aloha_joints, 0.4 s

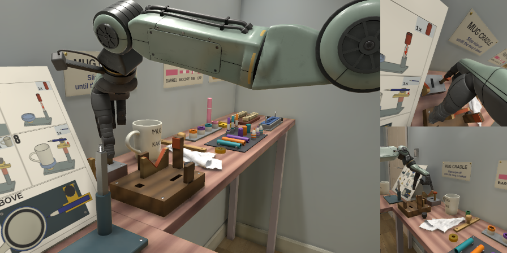R joints 30 26 75 -28 -73 47, 613 -400 121, 2 -3 -100, 25 -97 4, 76, tips 19 -9 149, 20 121 150, 8 52 90, -13 48 80. Torso joints 749. Base. Camera 513 215 299, -13 -96 -23, -99 13 3
[0.526, 0.456, 1.312, -0.484, -1.280, 0.819, 0.66, 0.019, -0.009, 0.149, 0.020, 0.121, 0.150, 0.008, 0.052, 0.090, -0.013, 0.048, 0.080, 0.749, 0.000, 0.000, 0.000]

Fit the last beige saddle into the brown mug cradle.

[0.569, 0.475, 1.268, -0.313, -1.116, 0.501, 0.66, 0.019, -0.009, 0.149, 0.020, 0.121, 0.150, 0.008, 0.052, 0.090, -0.013, 0.048, 0.080, 0.749, 0.000, 0.000, 0.000]
